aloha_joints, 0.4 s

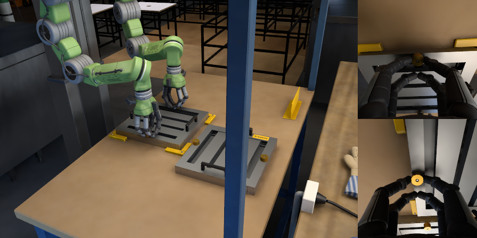R joints 4 -22 41 86 136 126 45, 428 -220 49, 7 0 -100, 5 100 0, 19, tips 18 -18 146, 18 18 146, -18 7 142, -18 -7 142. L joints -27 -3 17 95 133 136 -27, 408 12 50, 0 -7 -100, 100 -7 1, 19, tips 19 17 147, 18 -17 146, -18 -6 142, -18 8 143. Torso joints 824. Base. Camera 1050 -1099 709, -43 76 -49, 88 46 -5
[-0.474, -0.059, 0.300, 1.658, 2.315, 2.372, -0.464, 0.15, 0.019, 0.017, 0.147, 0.018, -0.017, 0.146, -0.018, -0.006, 0.142, -0.018, 0.008, 0.143, 0.065, -0.382, 0.709, 1.508, 2.369, 2.201, 0.782, 0.15, 0.018, -0.018, 0.146, 0.018, 0.018, 0.146, -0.018, 0.007, 0.142, -0.018, -0.007, 0.142, 0.824, 0.000, 0.000, 0.000]

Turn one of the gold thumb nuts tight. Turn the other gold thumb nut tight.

[-0.475, -0.136, 0.462, 1.545, 2.253, 2.449, -1.513, 0.03, 0.019, 0.008, 0.143, 0.018, -0.004, 0.142, -0.018, -0.004, 0.141, -0.018, 0.006, 0.142, 0.062, -0.328, 0.602, 1.585, 2.243, 2.294, 1.703, 0.03, 0.018, -0.009, 0.143, 0.018, 0.006, 0.142, -0.018, 0.005, 0.141, -0.018, -0.004, 0.141, 0.824, 0.000, 0.000, 0.000]
